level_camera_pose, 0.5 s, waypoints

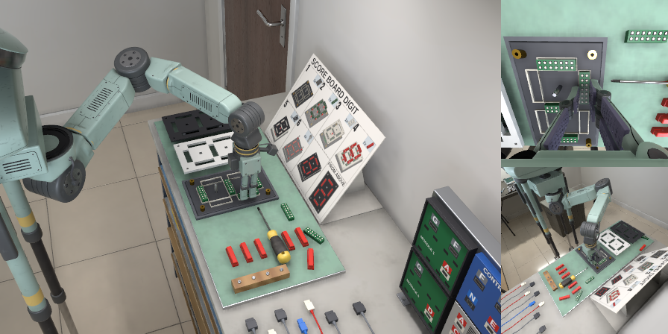R -8 1068 1083, 0 100 1, 34 1 -94, 16. Base. Camera 1115, 0 67 74, 100 0 0
R498767521500600501534501406016 B500500500

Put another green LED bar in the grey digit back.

R498765521500600500534500406027
